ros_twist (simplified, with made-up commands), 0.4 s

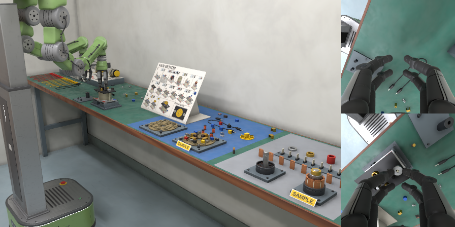R 431 3 132, 0 1 -100, 58 81 1, 16, tips 18 -15 147, 18 17 148, -18 15 147, -18 -15 147. L 462 318 108, 0 0 -100, 85 53 0, 23, tips 19 19 146, 18 -20 146, -18 -19 146, -18 19 146. Base. Camera -642 -2010 641, 60 74 -30, 78 -63 -2

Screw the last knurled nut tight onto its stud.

right_twist: {linear: {x: 0.007, y: 0.017, z: 0.012}, angular: {x: -0.01, y: 0.00, z: 1.02}}
right_gripper: {position: 0.017}
right_thumb: {thumb_x: 0.000, thumb_y: 0.000, thumb_z: 0.000}
right_index: {index_x: 0.000, index_y: -0.005, index_z: -0.003}
right_middle: {middle_x: 0.000, middle_y: 0.000, middle_z: 0.000}
right_ring: {ring_x: 0.000, ring_y: 0.000, ring_z: 0.000}
left_twist: {linear: {x: 0.000, y: 0.000, z: 0.000}, angular: {x: 0.00, y: 0.00, z: 0.00}}
left_gripper: {position: 0.023}
left_thumb: {thumb_x: 0.000, thumb_y: 0.000, thumb_z: 0.000}
left_index: {index_x: 0.000, index_y: 0.000, index_z: 0.000}
left_middle: {middle_x: 0.000, middle_y: 0.000, middle_z: 0.000}
left_ring: {ring_x: 0.000, ring_y: 0.000, ring_z: 0.000}
cmd_vel: {linear: {x: 0.000, y: 0.000}, angular: {z: 0.000}}
